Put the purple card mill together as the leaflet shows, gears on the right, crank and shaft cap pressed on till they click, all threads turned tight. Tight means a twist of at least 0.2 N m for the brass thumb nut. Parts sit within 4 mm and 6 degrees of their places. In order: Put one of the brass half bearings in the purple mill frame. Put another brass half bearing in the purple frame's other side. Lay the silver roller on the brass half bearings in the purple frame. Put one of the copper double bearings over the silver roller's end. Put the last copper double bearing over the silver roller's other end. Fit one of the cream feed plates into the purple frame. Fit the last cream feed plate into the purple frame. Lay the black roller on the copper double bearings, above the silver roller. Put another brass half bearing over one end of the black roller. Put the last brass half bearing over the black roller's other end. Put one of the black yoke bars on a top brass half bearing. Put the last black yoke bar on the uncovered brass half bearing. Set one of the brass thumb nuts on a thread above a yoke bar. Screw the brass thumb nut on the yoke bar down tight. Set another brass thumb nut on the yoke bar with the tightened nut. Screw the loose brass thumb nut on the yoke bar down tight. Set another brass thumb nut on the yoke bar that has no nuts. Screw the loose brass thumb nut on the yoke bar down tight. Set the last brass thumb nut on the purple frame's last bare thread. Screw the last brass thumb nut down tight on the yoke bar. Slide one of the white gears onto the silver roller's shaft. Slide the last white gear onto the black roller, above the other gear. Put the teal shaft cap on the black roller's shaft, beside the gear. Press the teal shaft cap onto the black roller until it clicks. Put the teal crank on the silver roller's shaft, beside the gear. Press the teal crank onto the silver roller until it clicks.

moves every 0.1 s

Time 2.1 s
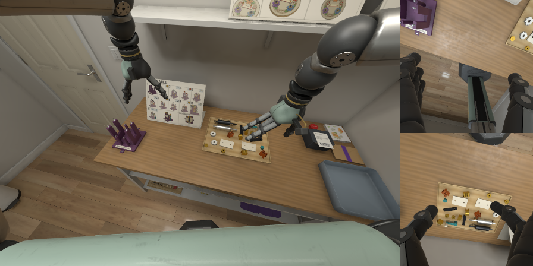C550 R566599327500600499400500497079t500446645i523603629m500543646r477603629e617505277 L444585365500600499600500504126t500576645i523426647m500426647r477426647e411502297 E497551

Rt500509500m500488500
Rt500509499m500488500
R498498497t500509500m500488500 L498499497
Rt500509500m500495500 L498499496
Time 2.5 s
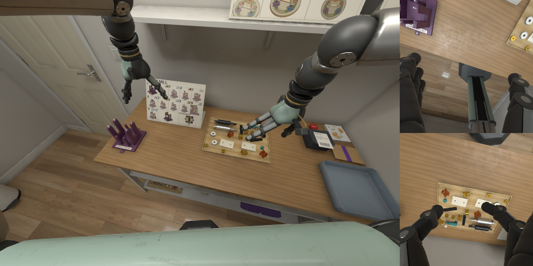C550 R566599326500600499400500497056t500456645i523603629m500529647r477603629e617505276 L444585364500600499600500504126t500576645i523426647m500426647r477426647e411502297 E497551

Rt500509500m500495500
Rt500510500m500496500
Rt500511500
Rm500499500
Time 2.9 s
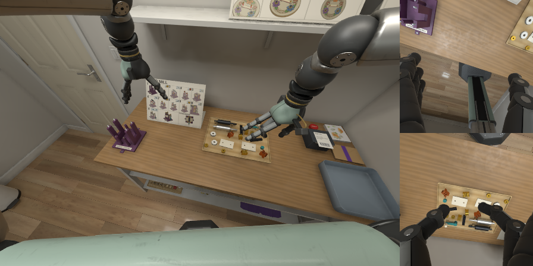C550 R566599327500600499400500497041t500466645i523603629m500525646r477603629e617505277 L444585364500600499600500504126t500576645i523426647m500426647r477426647e410502297 E497551

Rt500509498i500498501m500485496r500498501 B501501502
Rt500501500i500499500m500499500r500499500 B503503509
Rt500503500i500500499m500502501r500500499 B508507521
Rt500502501m500507502 B512511533
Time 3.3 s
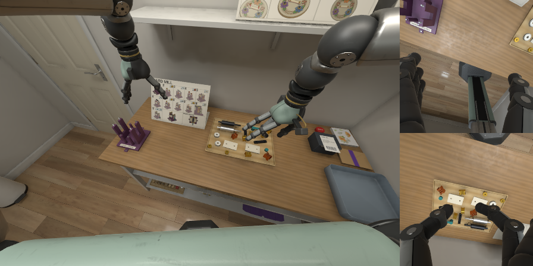C550 R565599327499600500400499497034t500471645i523601629m500523646r477601629e617505276 L443584365499600500600501504126t500576645i523426647m500426647r477426647e411502299 E497551

Ri500501500r500501500 B516515545
Rt500502500i500500501r500500501 B520519555
Ri500500501r500500501 B523522563
B525524569
